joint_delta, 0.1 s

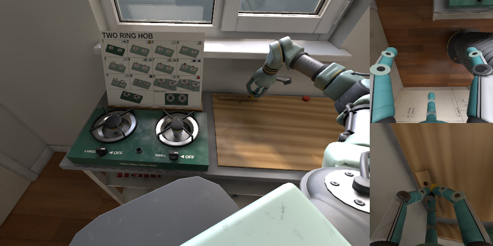R joints 62 73 -59 78 -135 94 51, 506 -601 81, 24 -13 -96, -23 96 -19, 9, tips 0 -11 146, 10 6 147, -12 7 146. L joints 125 64 -103 106 -117 129 -93, 419 368 287, 0 0 -100, 0 -100 0, 142, tips 0 82 147, 71 -41 147, -71 -41 147. Torso joints 309. Base. Head -25 49. Camera 96 -34 561, 59 -28 -75, -43 -90 0

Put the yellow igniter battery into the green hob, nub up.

R538505496515485548485491t500511494i484491490m516491491 L501501500501500500500500 B500500500
